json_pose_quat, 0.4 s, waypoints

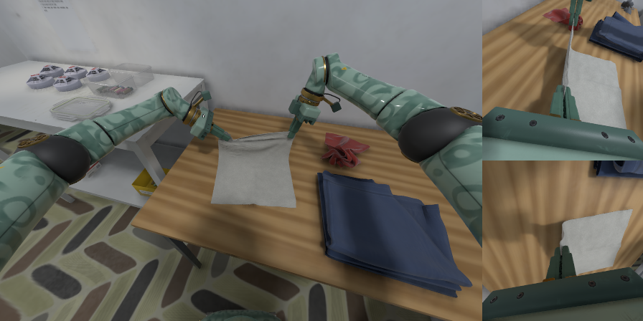R 662 -180 896, -9 25 -96, -100 -2 9, 2. L 660 53 886, 0 -78 -62, -100 0 -1, 2. Base. Head 0 47. Camera 199 0 1253, 68 0 -73, 0 -100 0
{"right": {"position": [0.662, -0.180, 0.896], "rotation": [0.057, -0.705, 0.696, 0.122], "gripper": 0.002}, "left": {"position": [0.660, 0.053, 0.886], "rotation": [0.305, 0.636, -0.638, 0.309], "gripper": 0.002}, "base": [0.000, 0.000, 0.000], "head": [-0.001, 0.819]}

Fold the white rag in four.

{"right": {"position": [0.657, -0.182, 0.898], "rotation": [0.060, -0.703, 0.699, 0.113], "gripper": 0.000}, "left": {"position": [0.657, 0.056, 0.891], "rotation": [0.304, 0.635, -0.642, 0.304], "gripper": 0.000}}
